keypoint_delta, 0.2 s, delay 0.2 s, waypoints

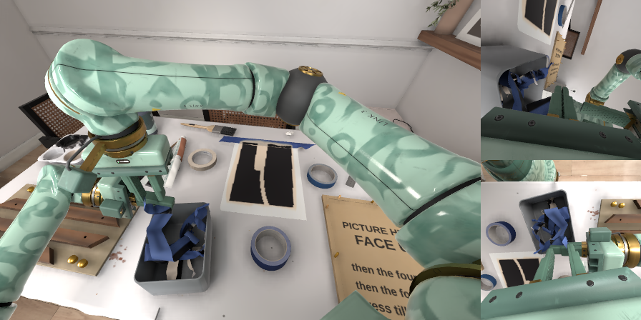R -171 302 224, 0 100 -1, -100 0 -6, 26. L -155 356 238, 97 23 -7, 23 -97 0, 1. Base. Head -29 44. Camera 1271, 0 69 72, 100 0 0

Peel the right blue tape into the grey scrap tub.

R500500500 L500499500498506500500497500 B500500500
